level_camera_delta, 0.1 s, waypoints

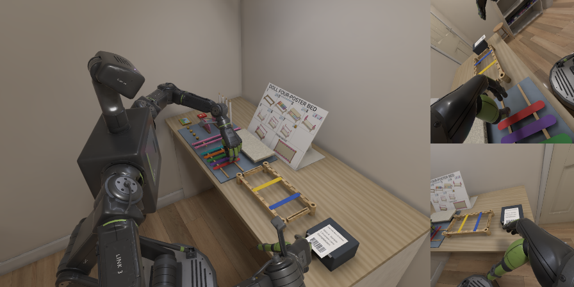R 133 658 447, -32 66 68, 94 18 28, 96, tips 15 -12 123, 21 106 124, 4 106 125, -13 107 122, -28 104 102. L 15 764 981, 0 100 0, -48 1 88, 20, tips 15 -29 124, 24 -65 126, 6 -64 126, -10 -40 66, -21 -39 59. Base. Camera 839, -4 57 82, 100 7 0

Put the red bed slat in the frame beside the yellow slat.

R501501500498500500500 L482529523501501500501t500500500i500500500m500499500l500500500 B500500500
